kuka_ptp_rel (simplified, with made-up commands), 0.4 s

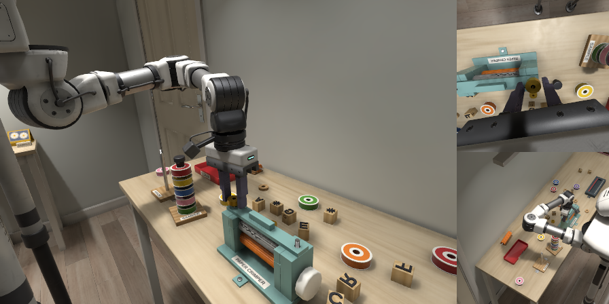R joints -21 98 95 128 87 81 66, 521 -259 122, 0 -1 -100, -14 99 -1, 37. Torso joints 673. Base. Camera 252 -650 389, 53 79 -32, 81 -58 -8

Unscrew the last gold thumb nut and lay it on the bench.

PTP_REL {A1 0.21, A2 0.77, A3 0.36, A4 -0.05, A5 -0.31, A6 -0.70, A7 -29.03}
GRIP(0.0)
